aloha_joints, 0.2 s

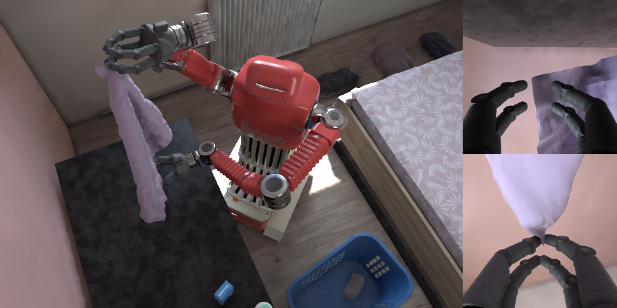R joints 159 15 -77 52 31 -81 -50, 551 -245 1659, 85 -46 26, 47 88 0, 0, tips 18 -2 147, 18 13 147, -18 5 149, -18 -5 149. L joints 102 -9 -107 101 0 -64 14, 502 -307 888, 70 -69 -18, 70 71 0, 33, tips 18 24 147, 18 -26 147, -18 -26 147, -18 26 147. Torso joints 268. Camera 992 244 2355, -43 -19 -88, -43 90 2
[1.780, -0.152, -1.873, 1.766, 0.007, -1.111, 0.248, 0.27, 0.018, 0.024, 0.147, 0.018, -0.026, 0.147, -0.018, -0.026, 0.147, -0.018, 0.026, 0.147, 2.779, 0.257, -1.340, 0.901, 0.541, -1.407, -0.865, 0.00, 0.018, -0.002, 0.147, 0.018, 0.013, 0.147, -0.018, 0.005, 0.149, -0.018, -0.005, 0.149, 0.268]

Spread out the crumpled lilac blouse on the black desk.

[1.780, -0.153, -1.872, 1.765, 0.008, -1.110, 0.247, 0.19, 0.018, 0.018, 0.147, 0.018, -0.021, 0.147, -0.018, -0.021, 0.147, -0.018, 0.021, 0.147, 2.779, 0.257, -1.340, 0.901, 0.541, -1.406, -0.865, 0.00, 0.019, 0.012, 0.140, 0.018, -0.007, 0.138, -0.018, -0.017, 0.136, -0.018, 0.018, 0.136, 0.268]
